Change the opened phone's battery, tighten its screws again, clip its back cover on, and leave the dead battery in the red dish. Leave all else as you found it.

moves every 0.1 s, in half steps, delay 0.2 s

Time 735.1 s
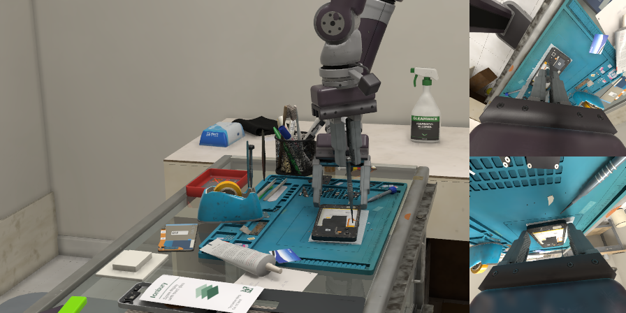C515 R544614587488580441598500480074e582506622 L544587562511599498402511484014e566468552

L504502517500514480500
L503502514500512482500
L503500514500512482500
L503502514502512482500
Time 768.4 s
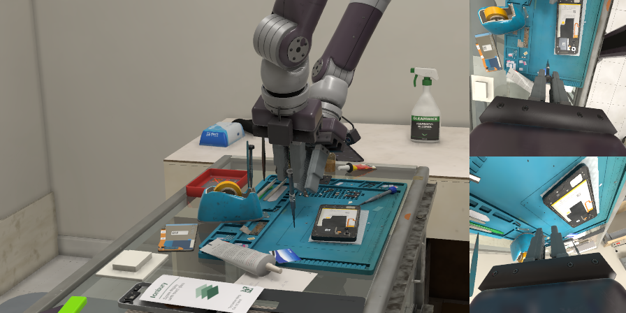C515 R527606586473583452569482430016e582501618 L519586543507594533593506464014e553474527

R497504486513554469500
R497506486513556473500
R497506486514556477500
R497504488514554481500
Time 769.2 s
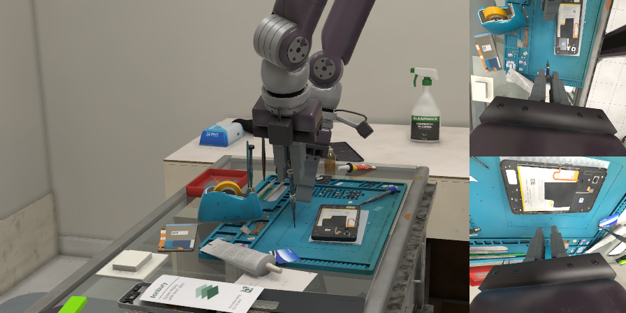C515 R526609580482598487494486401016e574495599 L519586543507594533593506464014e553474527

R495502491517554494500
R497506494512542497500
R500512496508526499500
R502512500504512500500
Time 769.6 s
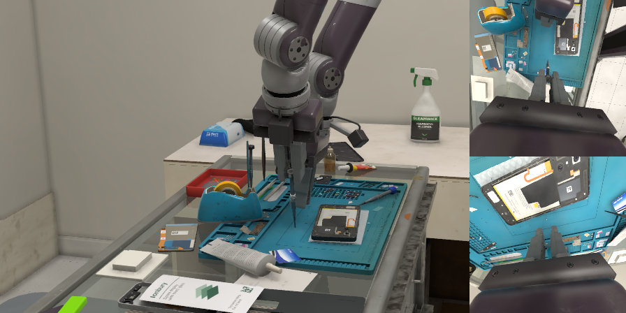C515 R525610578486599505458498409016e575500593 L519586543507594533593506464014e553474527

hold
hold
hold
hold
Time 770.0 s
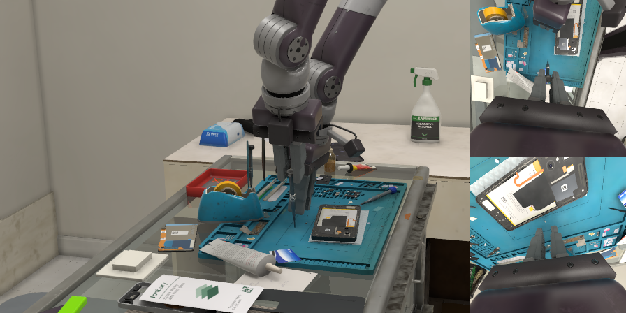C515 R524612578486599507454500411016e575503591 L519586543507594533593506464014e553474527

hold
R504510502
R504520504
R503522506
R502518504
R504514502
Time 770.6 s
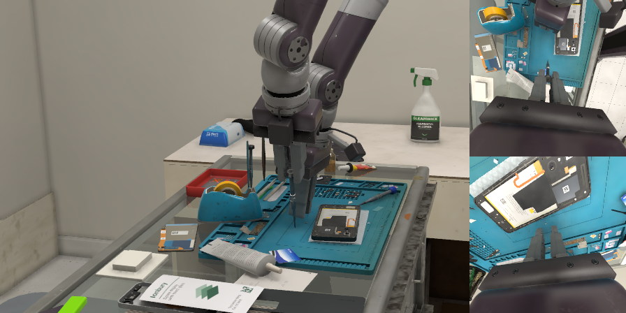C515 R525615578486599507454500411016e574505592 L519586543507594533593506464014e553474527

hold
R502500500
hold
R502502502
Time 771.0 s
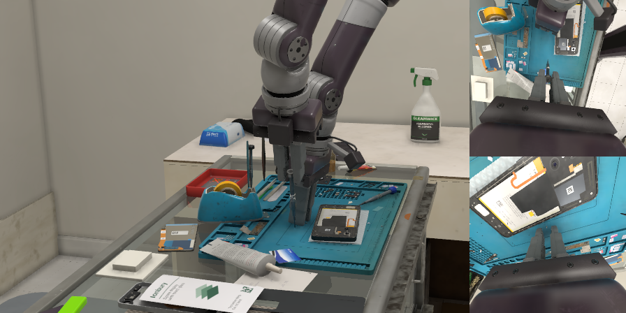C515 R525617578486599507454500411016e574507591 L519586543507594533593506464014e553474527

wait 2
R502500502
R502500502500502500493
hold
R502500500
hold
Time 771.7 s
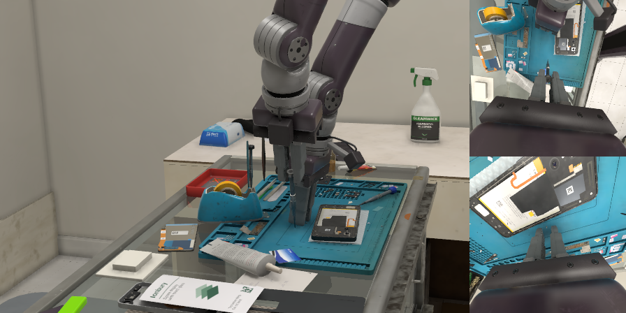C515 R525617579486599508453500412009e574507592 L519586543507594533593506464014e553474527

hold
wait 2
R502500500500498500503
R502500500500498500503
R504500500500500500494
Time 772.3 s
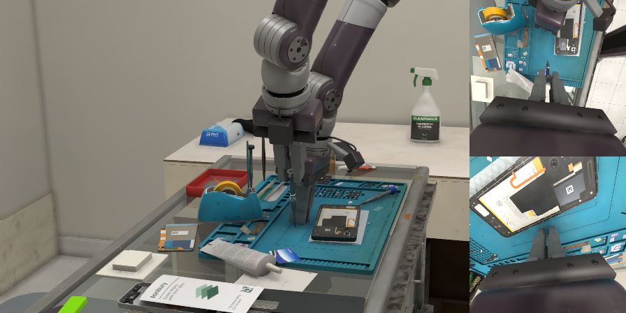C515 R524617579486599508453500412012e574507591 L519586543507594533593506464014e553474527

hold
hold
R504500502500500500495
hold
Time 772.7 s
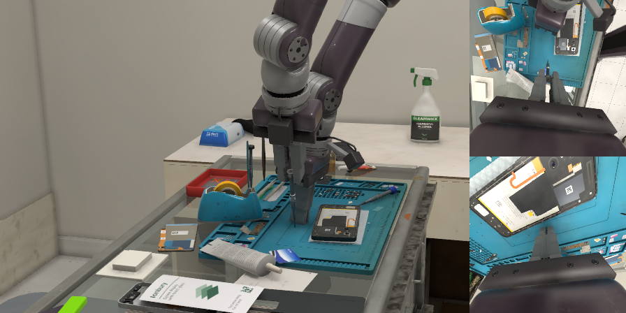C515 R524617578486599508453500412003e574507591 L519586543507594533593506464014e553474527

hold
hold
hold
hold
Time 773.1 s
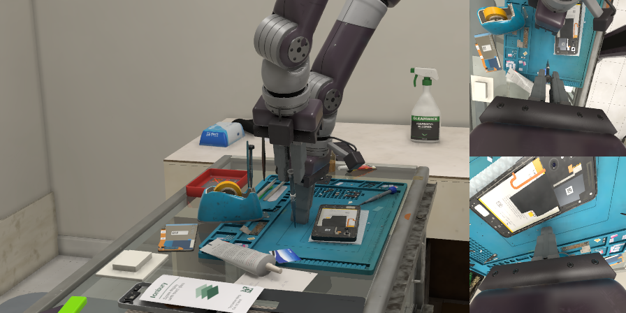C515 R525617578487599508453500412000e574507591 L519586543507594533593506464014e553474527

hold
hold
R502498502
R502494502
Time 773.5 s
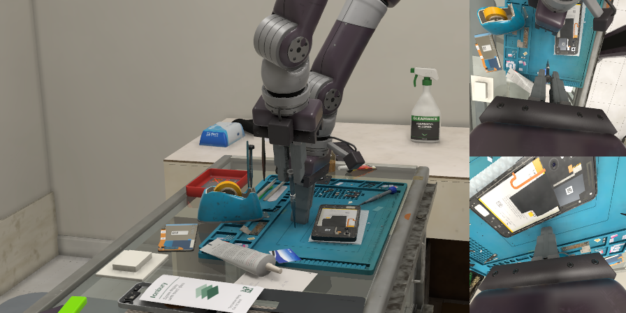C515 R525617578487599508453500412000e574507591 L519586543507594533593506464014e553474527

R502490502
R504486500
R504482500
R502480500500500502512
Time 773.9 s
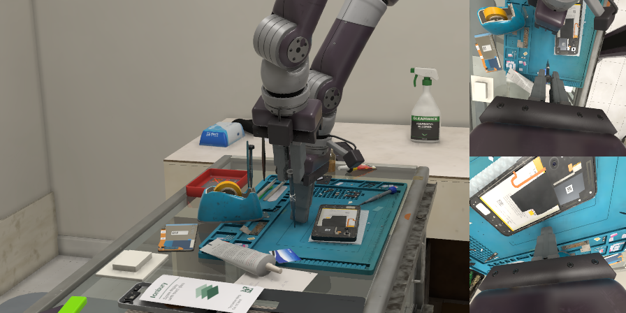C515 R525616578486599508453501412000e574506592 L519586543507594533593506464014e553474527

R502482502
R502482502
hold
R504494500
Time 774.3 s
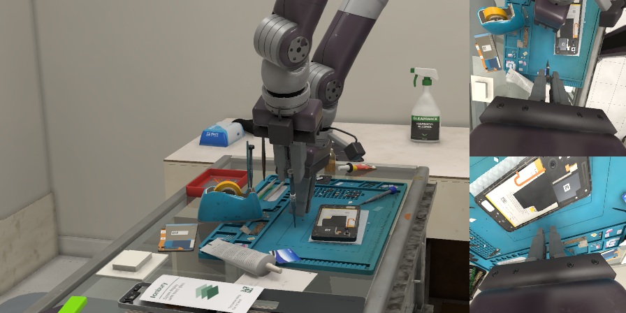C515 R524613579486599508453500412012e574503592 L519586543507594533593506464014e553474527

R504498500
R504498500500500500494
hold
hold
R502498502
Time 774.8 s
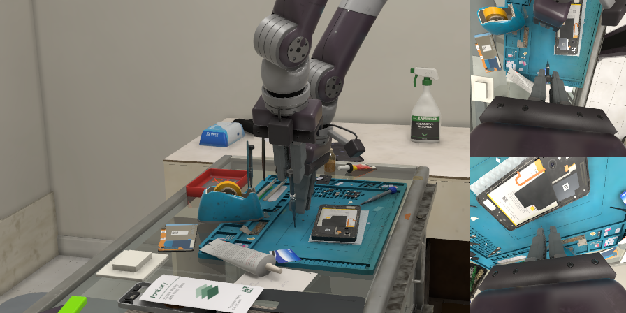C515 R525612578486599508453500412002e575502592 L519586543507594533593506464014e553474527

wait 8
R504498502
hold
hold
hold
R502500504498506498512
R501502508494512495500
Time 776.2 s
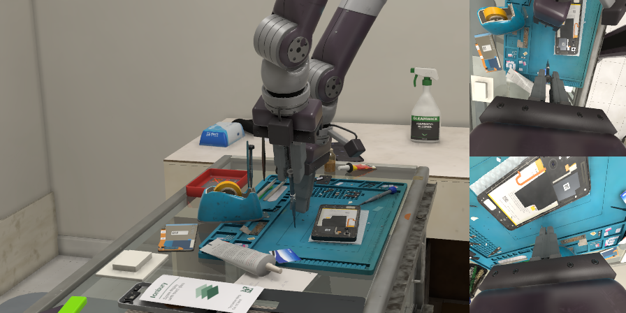C515 R525612579486599508453500412002e574502592 L519586543507594533593506464014e553474527

R503506514493518491500
R502510518491524489500
R502510518491526489500
R500510516493524491500
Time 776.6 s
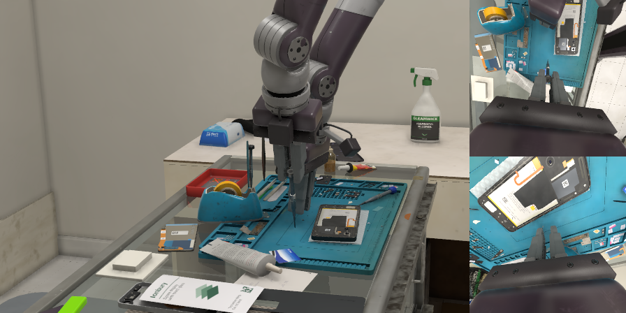C515 R525613580491599505445500417014e573505595 L519586543507594533593506464014e553474527

R501512512497516494500
R503514506498508496500
R504512504
R504506502
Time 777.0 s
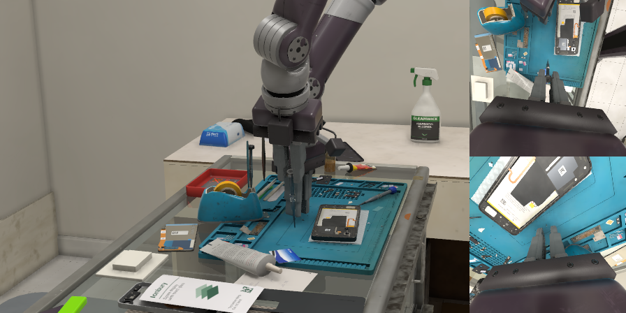C515 R524616583498600502433500426014e571509597 L519586543507594533593506464014e553474527

R502502502
R502500500
hold
hold
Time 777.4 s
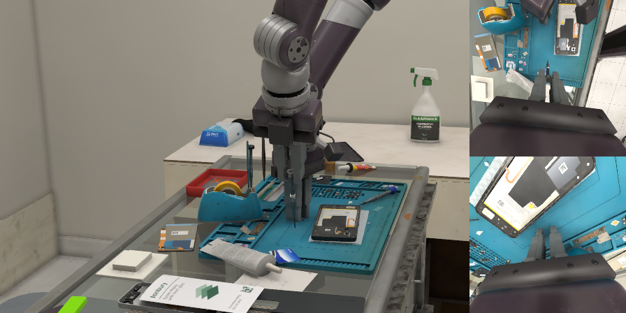C515 R524618583498600502433500426014e571510597 L519586543507594533593506464014e553474527

hold
R504500502
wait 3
R502500500500502500495
hold
hold
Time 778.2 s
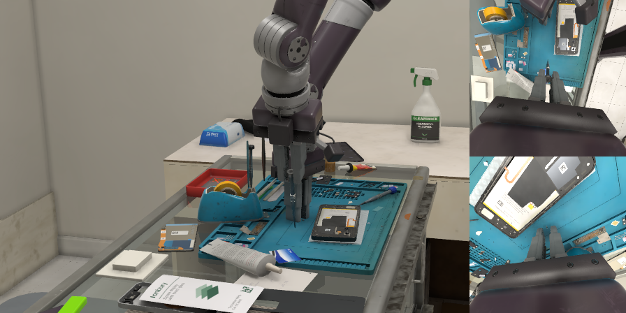C515 R524618583499600502432501426010e571510597 L519586543507594533593506464014e553474527

R502500500
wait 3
R502500500500500502503
R502500500500500502503
R502500500500498500503
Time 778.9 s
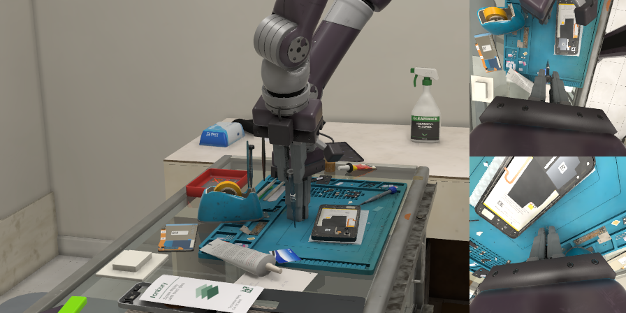C515 R524618583498600502432500427008e571510597 L519586543507594533593506464014e553474527

R502500502500500500496
hold
hold
hold
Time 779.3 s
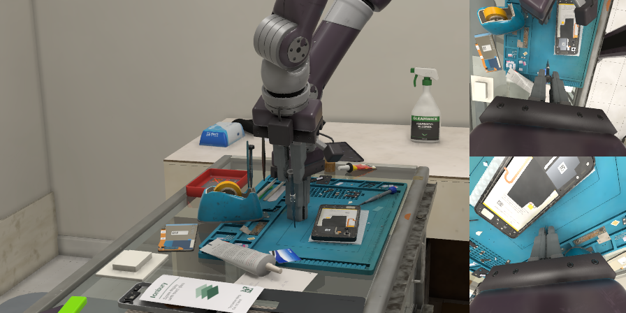C515 R524618583498600502432500426003e571510597 L519586543507594533593506464014e553474527

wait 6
R504500500500500500505
R504498500
R504496502
R504492502
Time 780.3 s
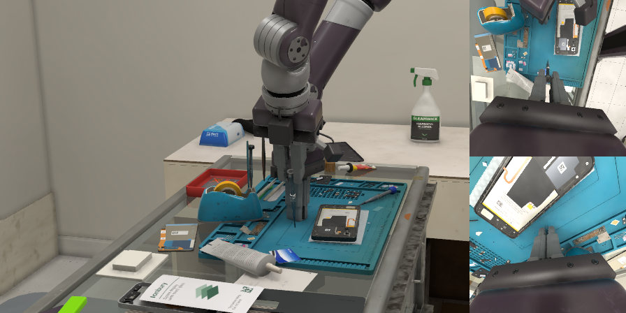C515 R524618583498600502432500427007e571510597 L519586543507594533593506464014e553474527

R502490500
R502490500
hold
hold
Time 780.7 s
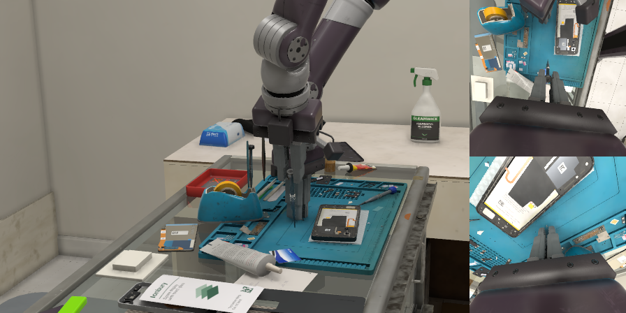C515 R524617583498600502432500427007e571509597 L519586543507594533593506464014e553474527

R502498502500500500493
hold
hold
R504498500
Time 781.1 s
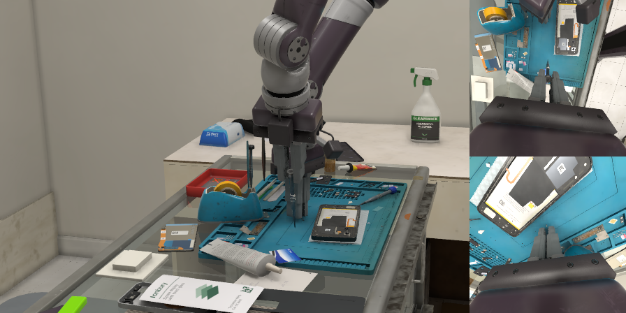C515 R524616583498600502432500427000e571509597 L519586543507594533593506464014e553474527

hold
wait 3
R502498502500500500512
hold
hold
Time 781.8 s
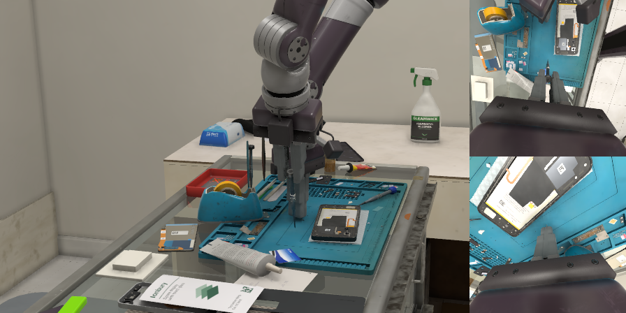C515 R524616583498600502432501427008e571509597 L519586543507594533593506464014e553474527

hold
R504498500500500502494
hold
hold
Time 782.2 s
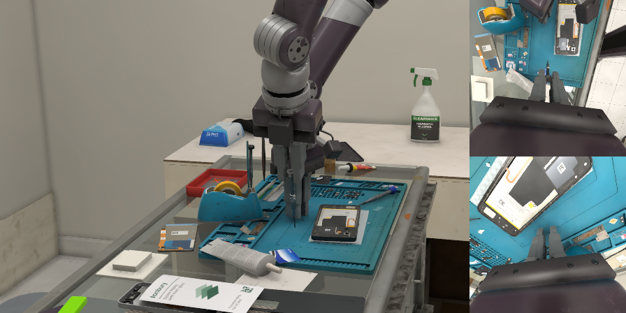C515 R524616583498600502432500427002e571509597 L519586543507594533593506464014e553474527

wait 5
R502498502500500500510
hold
hold
hold
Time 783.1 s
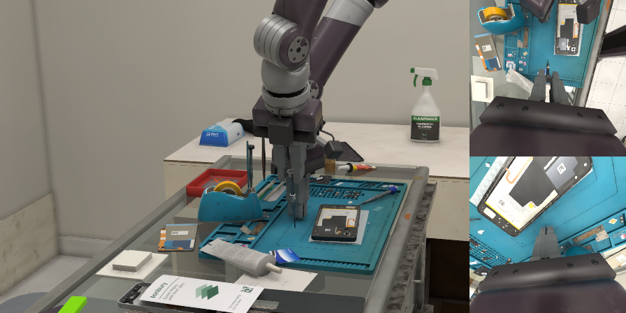C515 R524616583498600502432500427012e571509597 L519586543507594533593506464014e553474527

R504500500
R504502500
R504504500
R502504502
R502504502
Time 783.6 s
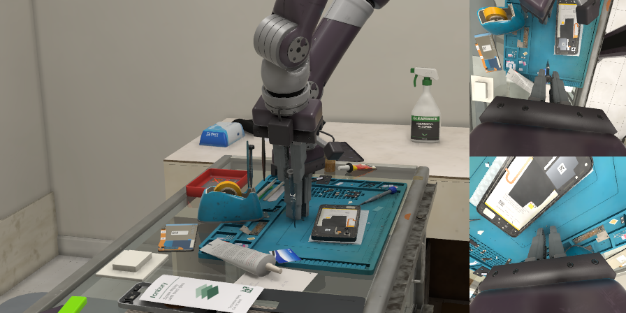C515 R524617583498600502432500427012e571509597 L519586543507594533593506464014e553474527

hold
R504500500
hold
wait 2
R504500500498500500494
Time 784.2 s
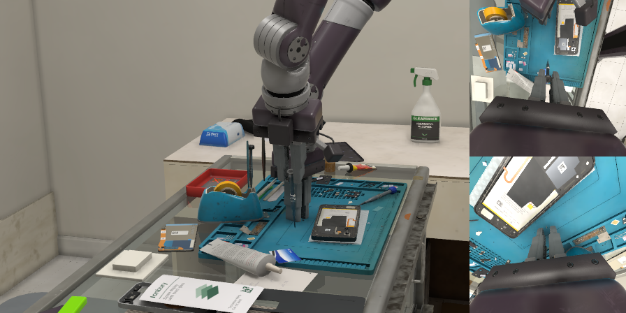C515 R524618583498600502432500427012e571510597 L519586543507594533593506464014e553474527

hold
hold
hold
hold
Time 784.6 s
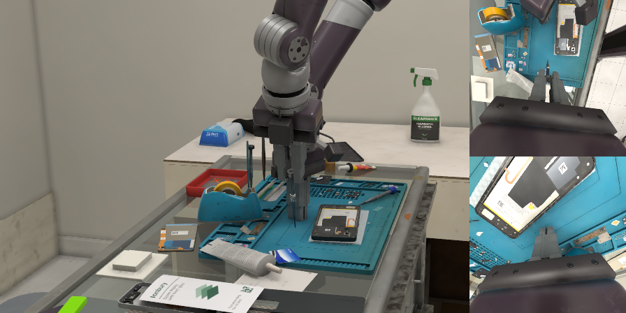C515 R524618583498600502432500426002e571510597 L519586543507594533593506464014e553474527

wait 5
R502498500
R502496500
hold
R502494502
R502492502
R502490502
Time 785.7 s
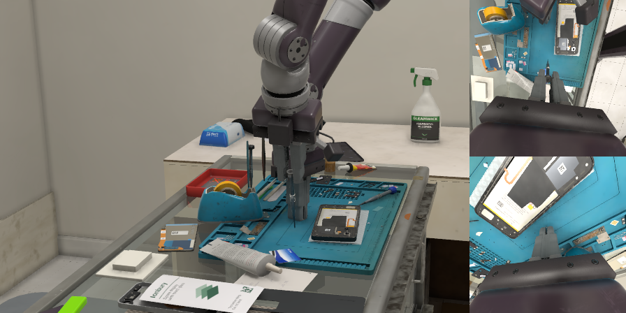C515 R524618583498600501432500426002e571510597 L519586543507594533593506464014e553474527

R504490502
R504488502
R502490500
R502492500
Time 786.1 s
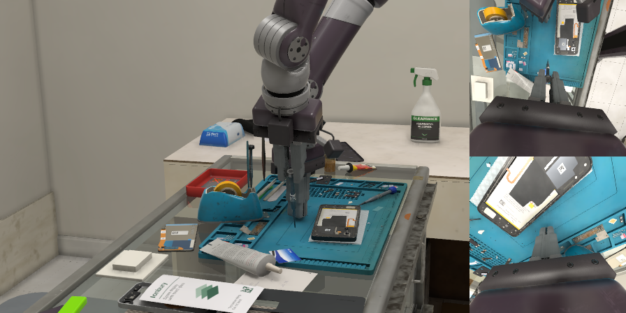C515 R524616583498600501432500426002e571508597 L519586543507594533593506464014e553474527

hold
hold
hold
R502498500500482500500
R502498498500462500500
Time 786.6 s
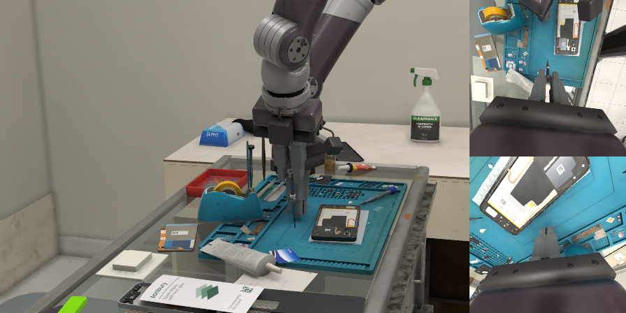C515 R524615583498600501432500426002e571507597 L519586543507594533593506464014e553474527

R503500494502438500500
R501500492502418498500
R501500492500412498500
R499498492500416500500
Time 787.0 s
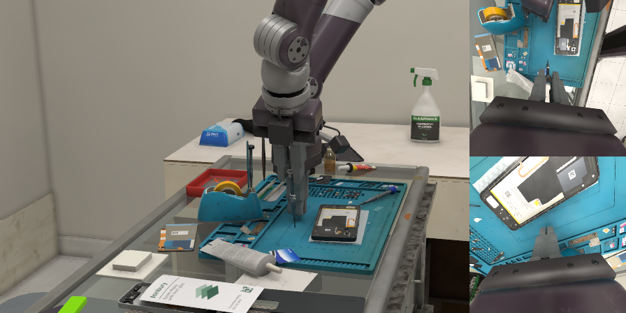C515 R524615582498600501460500408002e571508597 L519586543507594533593506464014e553474527

R501500494500430500500
R500500496500446500500
R502500498500456500500
R502498498500460500500
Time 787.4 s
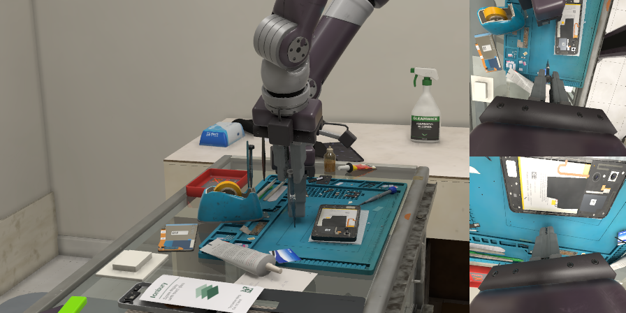C515 R524616580499600500515500401002e571509597 L519586543507594533593506464014e553474527

R502500496500460500500
R502500496500460502500
R502500498500460502500
R502498498500460500500
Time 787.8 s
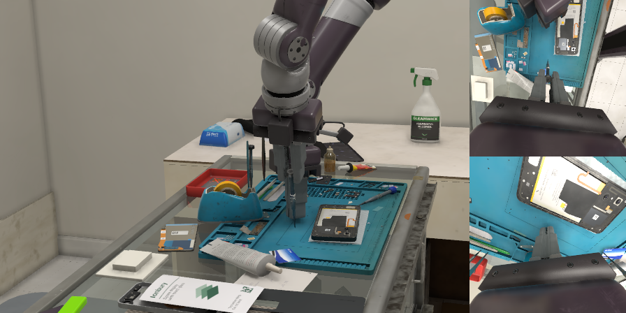C515 R523616580499600499543500410002e571510596 L519586543507594533593506464014e553474527

R502500498500462500500
R502500496500462500500
R500500496500460500500
R500500496500460502500
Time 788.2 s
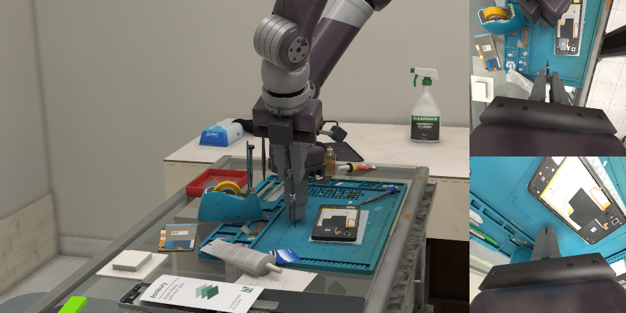C515 R523616579499600499567500426002e571511596 L519586543507594533593506464014e553474527

R502500498500466502500
R502498498500474502500
R502498500500484500500
R502500500
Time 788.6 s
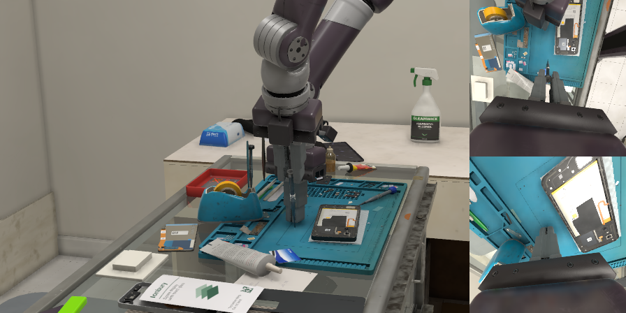C515 R523617578499600498584500446002e571511596 L519586543507594533593506464014e553474527

R504500502
hold
hold
hold
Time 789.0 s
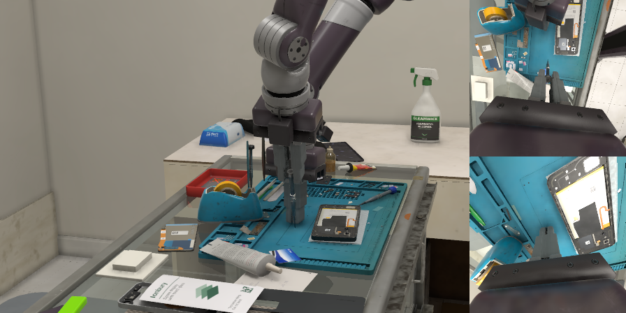C515 R523617578499600498587500450002e571511596 L519586543507594533593506464014e553474527

R502500500
hold
R502502502
R502502502
R504502502
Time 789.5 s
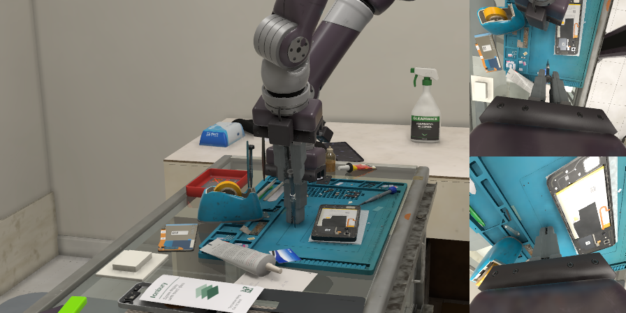C515 R523617578499600498587500450002e571512596 L519586543507594533593506464014e553474527

R504500500
R504500500
hold
hold
R504500500500500500510
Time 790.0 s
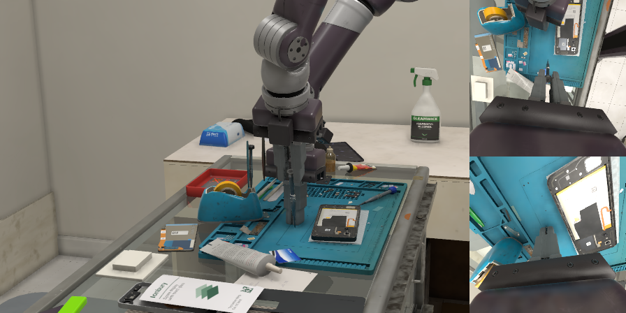C515 R523618578499600498587500450002e571512596 L519586543507594533593506464014e553474527

hold
hold
hold
hold
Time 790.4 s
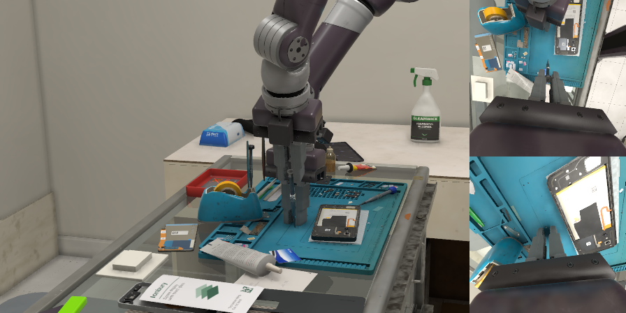C515 R523618578499600498587500450012e571513596 L519586543507594533593506464014e553474527

hold
R504498502
hold
R502494500
R502490500
R502488502
R502488502
R502488500
R504490500
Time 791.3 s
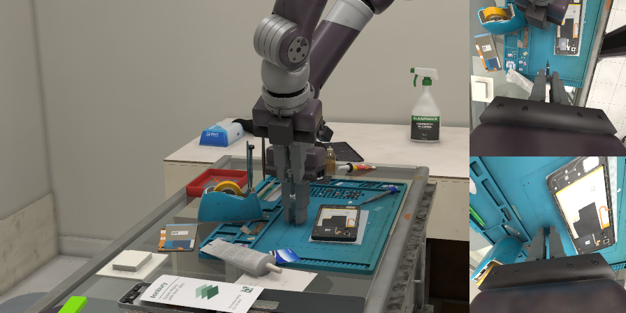C515 R523616578499600498587500450012e571511596 L519586543507594533593506464014e553474527

hold
hold
hold
R502496504498516500500
